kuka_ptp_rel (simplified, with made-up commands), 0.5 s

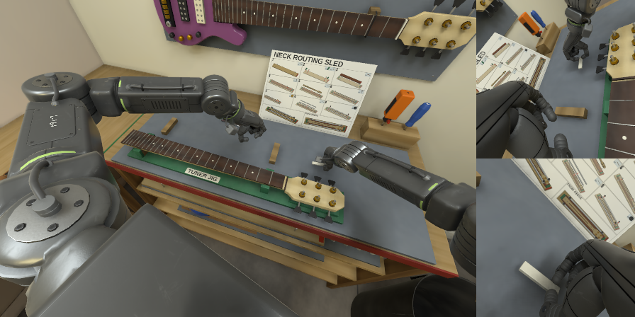R joints 79 9 -113 58 59 -35 55, 647 0 35, 1 0 -100, 94 33 1, 2, tips 15 27 90, 16 46 91, 6 37 58, -9 34 52, -18 33 47. L joints 80 72 -89 120 71 -49 21, 483 236 184, 0 -1 -100, -85 53 0, 10, tips 14 -23 90, 15 -55 91, 6 -37 62, -9 -34 55, -18 -33 50. Torso joints 854. Base. Head 33 52. Camera 118 44 617, 51 34 -79, 55 -84 0

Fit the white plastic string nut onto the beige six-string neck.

R: PTP_REL {A1 8.18, A2 14.31, A3 -2.90, A4 20.74, A5 8.68, A6 9.26, A7 -22.80}
R: GRIP(0.0)
R: SET_middle({middle_x 0.0, middle_y 0.1, middle_z -3.2})
R: SET_ring({ring_x 0.1, ring_y 0.3, ring_z -2.0})
R: SET_little({little_x 0.3, little_y 1.2, little_z -2.2})
L: PTP_REL {A1 -2.33, A2 -18.75, A3 -0.38, A4 6.08, A5 -22.15, A6 -26.96, A7 53.04}
L: GRIP(6.7)
L: SET_thumb({thumb_x 0.5, thumb_y -1.6, thumb_z -0.5})
L: SET_index({index_x 0.0, index_y 1.9, index_z -0.5})
SET_torso({t1 1.1})
